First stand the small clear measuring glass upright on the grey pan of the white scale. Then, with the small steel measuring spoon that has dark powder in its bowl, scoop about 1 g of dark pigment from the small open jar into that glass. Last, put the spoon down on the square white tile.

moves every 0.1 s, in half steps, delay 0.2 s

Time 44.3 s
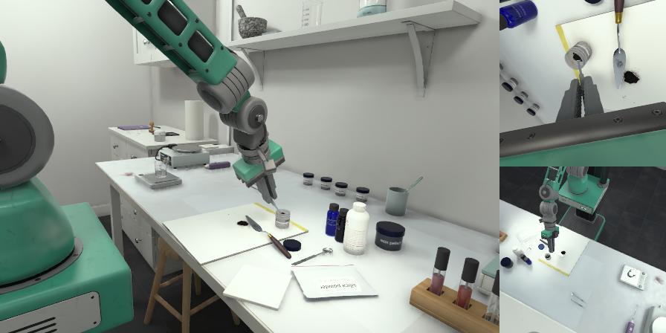C513 R516566439531579553422553466008e442451356

R501500497533540495500
R501500497525534495500
R502498499518522498500
R503500501504502502500
R503500501490482507500
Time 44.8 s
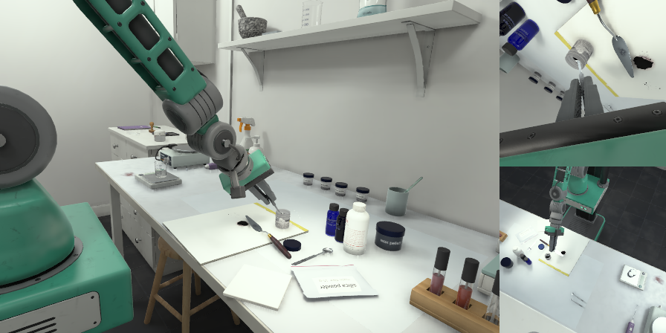C513 R516566438551563558420559507008e438452355

R504498502478466510500
R504496502473458513500
R504498502471456515500
R504498502471456515500
R504498502471456515500
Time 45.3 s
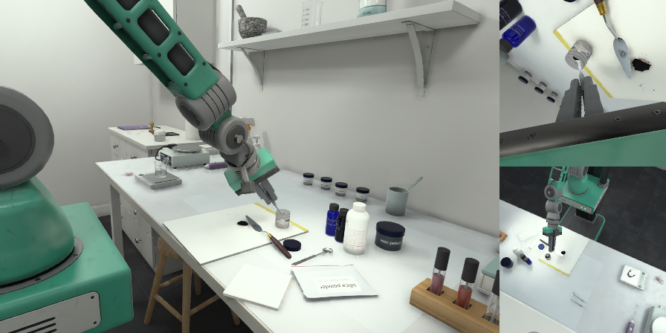C513 R517565438531575558417551478008e443452355

R506498501471456515500
R506500501472454516500
R505500504474454515500
R507498503477454516500
R506498501478454517500
